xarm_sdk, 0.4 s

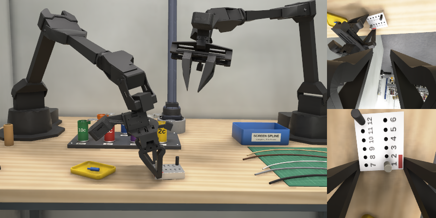R 430 -62 865, -4 25 -97, 99 14 -1, 55. L 350 27 1043, 53 -24 -81, 27 96 -11, 24. Camera 1092 -71 1106, -99 4 -16, 3 100 2
right.set_servo_cartesian([430.0, -61.8, 865.4, -179.5, -14.6, 97.8])
right.set_gripper_position(704)
left.set_servo_cartesian([349.8, 27.4, 1042.7, -172.4, 35.1, 168.6])
left.set_gripper_position(313)

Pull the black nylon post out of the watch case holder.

right.set_servo_cartesian([414.0, -61.6, 921.7, -174.1, -16.0, 96.3])
right.set_gripper_position(643)
left.set_servo_cartesian([351.1, 16.9, 1033.4, -171.5, 42.8, 165.3])
